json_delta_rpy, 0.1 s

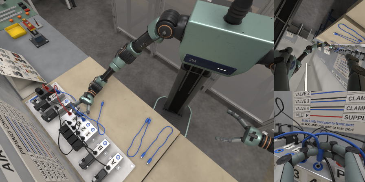R 517 -597 917, 100 1 7, 0 -99 16, 3, tips 0 -10 127, 12 7 131, -12 12 133. L 301 187 1058, -23 -91 -35, 93 -10 -36, 126, tips 0 75 145, 12 -74 147, -12 -74 147. Base. Camera 693 -143 1780, -48 -18 -86, -39 92 2

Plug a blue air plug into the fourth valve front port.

{"right": {"position": {"x": 0.2, "y": 0.1, "z": -2.1}, "grip": 0.00}}
